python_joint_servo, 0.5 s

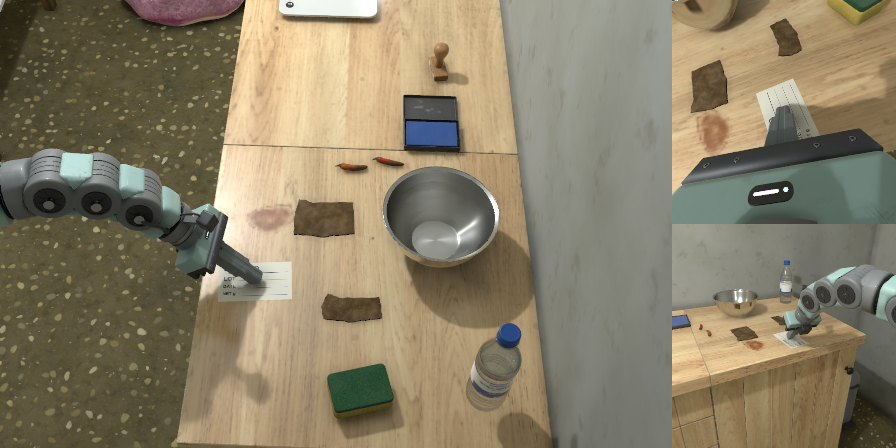R joints 70 -3 7 26 0 -19 24, 186 -487 17, 5 -64 -77, -100 -7 -1, 0. Torso joints 515. Base. Camera -468 -766 1187, 56 11 -82, 21 -98 1
arm.servo_j([1.215, -0.050, 0.126, 0.450, -0.006, -0.328, 0.411])
arm.gripper.move(0.000)
torso.move(0.515)
base.move(0.000, 0.000, 0.000)

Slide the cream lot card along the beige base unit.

arm.servo_j([1.281, -0.046, 0.174, 0.440, 0.099, -0.317, 0.388])
